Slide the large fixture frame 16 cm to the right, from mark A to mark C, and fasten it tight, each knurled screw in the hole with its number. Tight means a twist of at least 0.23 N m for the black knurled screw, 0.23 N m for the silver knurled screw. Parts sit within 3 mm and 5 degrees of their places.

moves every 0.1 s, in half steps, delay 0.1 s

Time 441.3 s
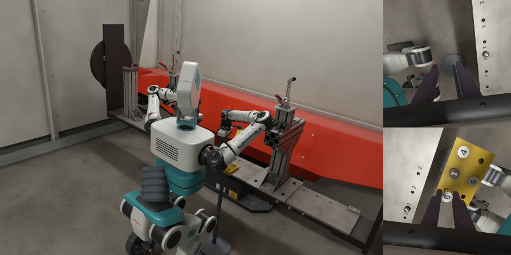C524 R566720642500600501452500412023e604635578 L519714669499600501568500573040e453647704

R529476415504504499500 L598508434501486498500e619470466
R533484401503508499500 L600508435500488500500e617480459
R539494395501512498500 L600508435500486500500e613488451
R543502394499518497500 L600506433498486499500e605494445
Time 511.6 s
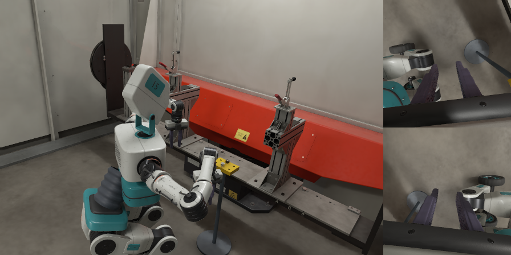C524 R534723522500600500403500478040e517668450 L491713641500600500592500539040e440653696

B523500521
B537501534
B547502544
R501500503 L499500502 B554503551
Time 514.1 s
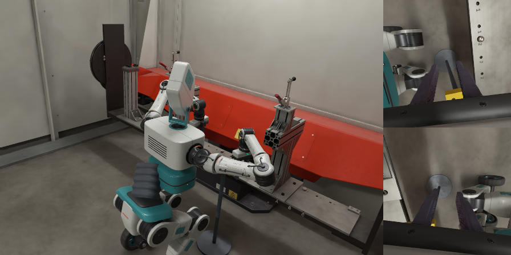C524 R585723583500600500415500447040e593668509 L530713656506599509568490573040e474637704

L583514427496492501500e592500439
L585514428493492502500e587510437
L585512428493492502500e581518435
L579512434491492501500e571524440
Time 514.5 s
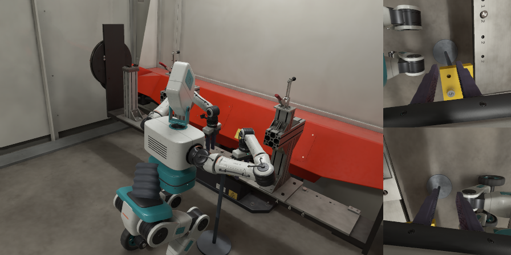C524 R585723583500600500415500447040e593668509 L548716640503600507563493577040e496637689

L570510442491490501500e558524447
L555512458493492502500e542522461
L538512472494494500500e527518475
L521508488
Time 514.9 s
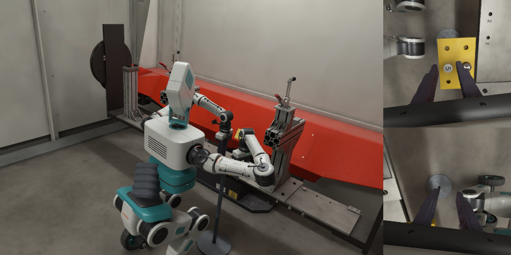C524 R585723583500600500415500447040e593668509 L563718627500600502558499582040e509642677

L507502498498498499500
hold
L500500500
hold
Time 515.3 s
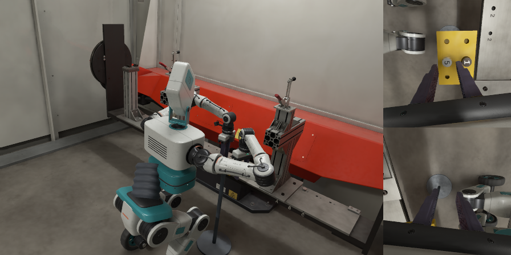C524 R585723583500600500415500447040e593668509 L566719625500600500556500583040e511643676

hold
L499518502
L497534501
L499534502
L500528500
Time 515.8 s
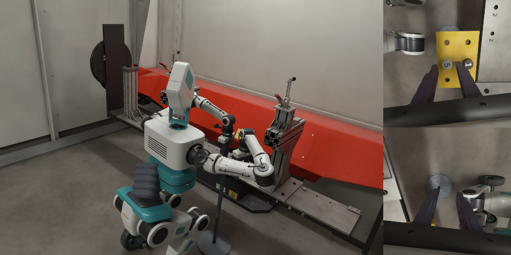C524 R585723583500600500415500447040e593668509 L566724626500600500556500583040e512645676

L501524498
L500518500
L499510502
L500506500500500500474
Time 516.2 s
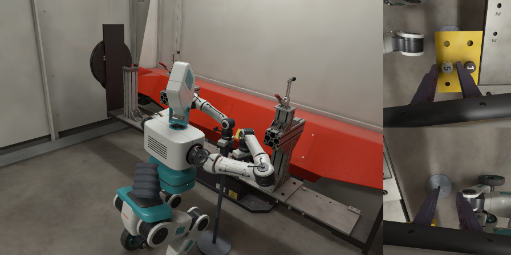C524 R585723583500600500415500447040e593668509 L566729626500600500556500583040e513648677

hold
hold
hold
hold
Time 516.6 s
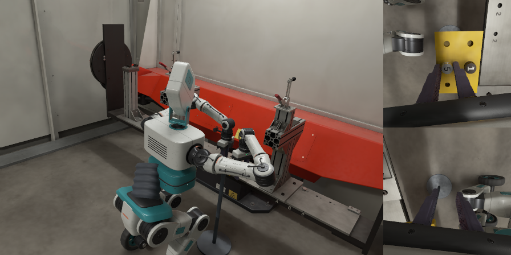C524 R585723583500600500415500447040e593668509 L566729626500600500556500583024e513648677

hold
L500498500
L500490500
L500478500
L500466500e490480497
